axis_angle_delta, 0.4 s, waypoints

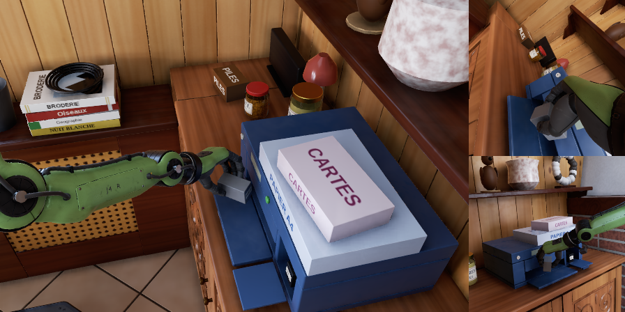R 482 -400 74, 29 -37 -88, 96 13 26, 29, tips 16 24 124, 21 68 125, 4 68 125, -13 69 122. Camera -90 -767 772, 63 38 -67, 52 -85 1

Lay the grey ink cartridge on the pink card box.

position: -4.6 -5.6 14.2; rotation: 0.08 0.34 -0.94 23.6; gripper: 1.5; thumb: -0.1 1.7 -0.5; index: 0.0 -0.9 -0.2; middle: 0.0 -0.5 -0.1; ring: 0.0 -0.3 0.0
